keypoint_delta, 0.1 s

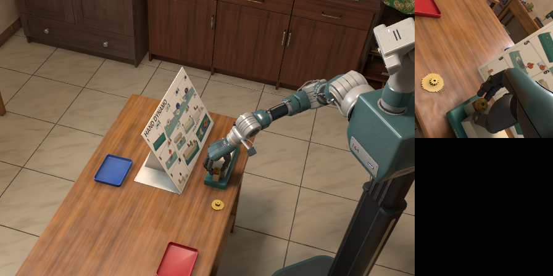R 117 1392 1247, 0 100 2, -96 0 -26, 26, tips 16 26 124, 24 68 126, 6 67 125, -10 41 60, -22 41 54. Base. Camera 1481, 4 70 71, 100 -6 0

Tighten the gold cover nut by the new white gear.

R500500501486499512510499483t499500500i500499500m500500500r500500504l500500503 B500500500
